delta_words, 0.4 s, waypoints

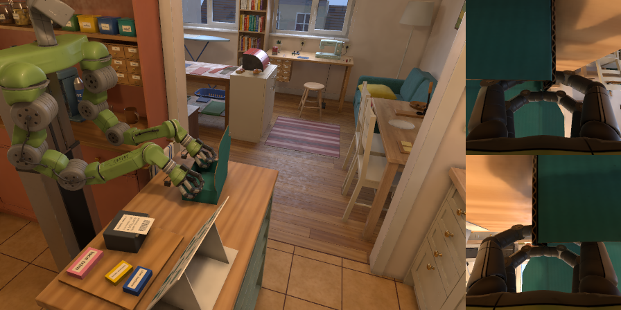R -109 752 969, 77 63 -13, 17 0 99, 5, tips 19 -12 129, 18 9 130, -18 5 126, -18 -5 127. L -70 749 1188, 77 63 -13, 16 -1 99, 7, tips 18 11 128, 18 -12 128, -18 -5 126, -18 6 127. Base. Camera 808, 2 51 86, 100 -3 0

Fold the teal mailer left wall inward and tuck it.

R down 13 near 1 tipleft 1 close 5t499511495i500486491m500490495r500510495 L left 1 down 28 away 1 tipaway 6 close 7t500492496i500514494m500508495r500490494 B500500499
